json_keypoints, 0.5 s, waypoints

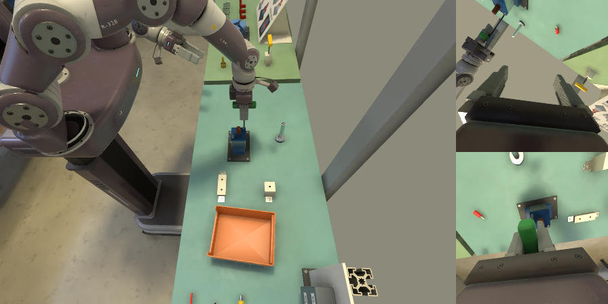R 483 38 1026, 0 -1 -100, -1 -100 1, 24. L 308 265 1097, 87 -24 -44, 4 91 -42, 94. Base. Camera 479 -482 1602, -7 53 -85, 100 4 -6
{"right": {"points": [482.9, 39.4, 1146.0, 483.2, 59.9, 1025.8, 482.7, 16.3, 1026.3]}, "left": {"points": [203.7, 294.0, 1149.7, 309.9, 317.1, 1073.3, 305.8, 213.8, 1121.5]}, "base": [0.0, 0.0, 0.000]}

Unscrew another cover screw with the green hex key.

{"right": {"points": [482.9, 38.5, 1146.9, 491.4, 43.3, 1026.9, 473.9, 33.6, 1026.9]}, "left": {"points": [203.0, 293.9, 1149.8, 309.3, 317.0, 1073.5, 305.1, 213.7, 1121.6]}, "base": [0.1, 0.0, 0.000]}
